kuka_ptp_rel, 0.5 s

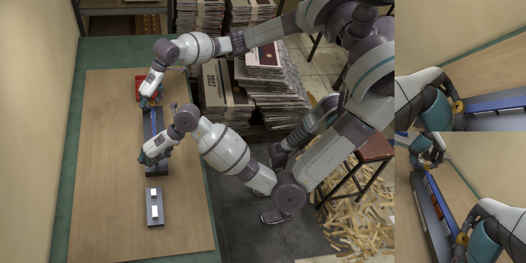R joints 52 29 -31 95 48 -75 -6, 763 -139 85, 0 1 -100, 79 62 1, 12, tips 25 34 133, 26 79 135, 9 54 87. L joints 50 20 -31 100 6 -96 49, 766 151 85, 0 1 -100, -94 -35 0, 11, tips 23 -36 133, 26 -80 134, 9 -54 85. Torso joints 532. Camera 774 794 1126, -14 -59 -80, -99 16 6

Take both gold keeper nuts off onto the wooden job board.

R: PTP_REL {A1 -3.11, A2 -10.21, A3 0.68, A4 4.58, A5 -39.37, A6 -20.14, A7 48.38}
R: GRIP(13.7)
R: SET_thumb({thumb_x 0.2, thumb_y -0.1, thumb_z 0.9})
R: SET_index({index_x -0.3, index_y 2.0, index_z 0.9})
R: SET_middle({middle_x 0.0, middle_y 1.0, middle_z 6.0})
L: PTP_REL {A1 3.72, A2 9.11, A3 -0.84, A4 -6.07, A5 39.58, A6 18.52, A7 -50.17}
L: GRIP(13.5)
L: SET_thumb({thumb_x 1.1, thumb_y -0.5, thumb_z 1.1})
L: SET_index({index_x -1.2, index_y -5.5, index_z 2.3})
L: SET_middle({middle_x 0.0, middle_y 0.0, middle_z 8.2})
